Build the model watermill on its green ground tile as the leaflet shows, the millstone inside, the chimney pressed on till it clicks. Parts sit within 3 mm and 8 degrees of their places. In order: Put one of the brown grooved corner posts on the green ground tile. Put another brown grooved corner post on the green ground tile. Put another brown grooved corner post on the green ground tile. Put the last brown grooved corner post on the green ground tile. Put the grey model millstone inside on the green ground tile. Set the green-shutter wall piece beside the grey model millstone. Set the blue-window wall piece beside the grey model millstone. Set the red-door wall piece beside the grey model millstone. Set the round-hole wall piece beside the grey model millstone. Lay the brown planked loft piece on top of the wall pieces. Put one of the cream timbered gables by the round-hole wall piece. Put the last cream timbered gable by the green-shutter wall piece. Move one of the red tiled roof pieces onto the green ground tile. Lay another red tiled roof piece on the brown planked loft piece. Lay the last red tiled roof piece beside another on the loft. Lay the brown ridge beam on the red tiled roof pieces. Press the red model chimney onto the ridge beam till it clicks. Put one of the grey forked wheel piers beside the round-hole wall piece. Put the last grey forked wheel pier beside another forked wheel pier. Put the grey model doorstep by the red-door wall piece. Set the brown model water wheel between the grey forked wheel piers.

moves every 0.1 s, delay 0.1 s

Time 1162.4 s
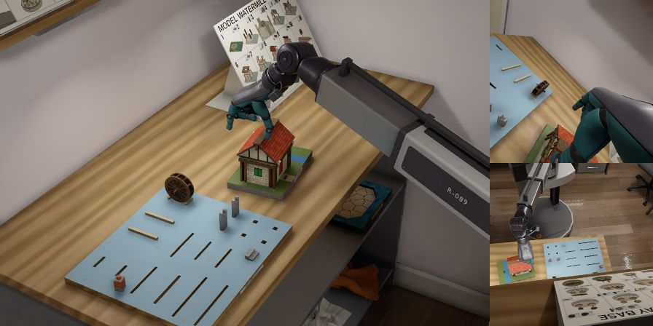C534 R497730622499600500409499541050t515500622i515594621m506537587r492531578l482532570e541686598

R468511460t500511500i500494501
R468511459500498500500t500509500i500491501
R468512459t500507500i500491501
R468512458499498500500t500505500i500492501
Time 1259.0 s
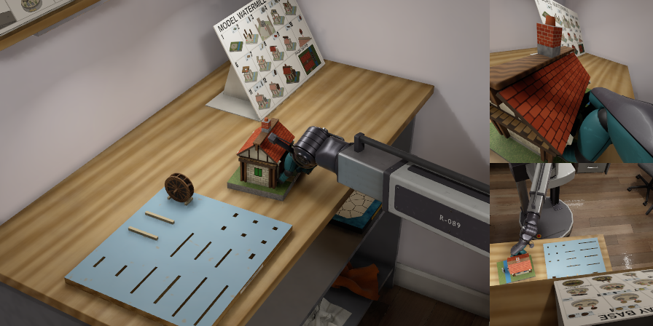C534 R521770634458590515537502593008t518527604i518567605m507533570r492529564l483531557e551725581

hold
hold
hold
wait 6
R500501500
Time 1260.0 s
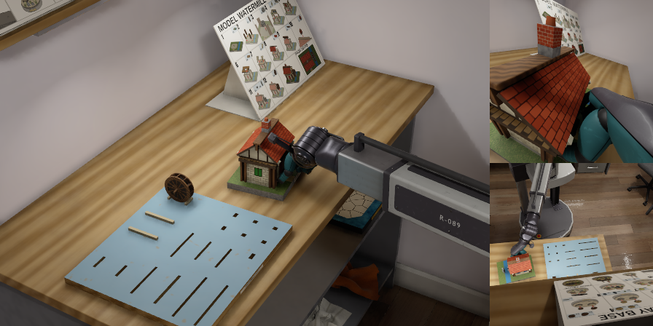C534 R521770634458590515537502593008t518527604i518567605m507533570r492529564l483531557e551725581

hold
R499502500
R499504500
R499500500
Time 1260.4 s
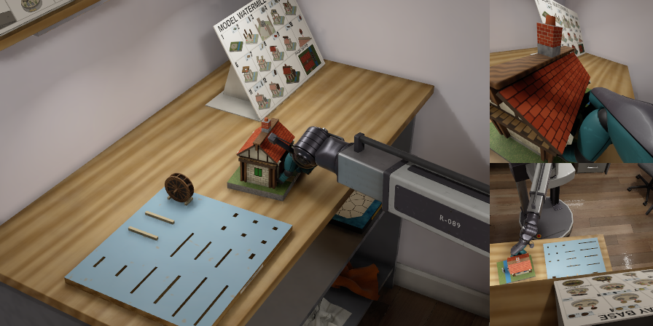C534 R521770634458590515537502593008t518527604i518567605m507533570r492529564l483531557e551725581

hold
hold
hold
R500500500
hold
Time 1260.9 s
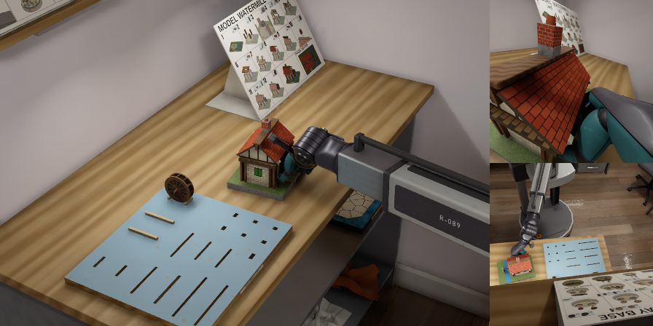C534 R521770634458590515537502593008t518527604i518568605m507533570r492529564l483531557e551725581

hold
R503498498
R507496496
R511496495
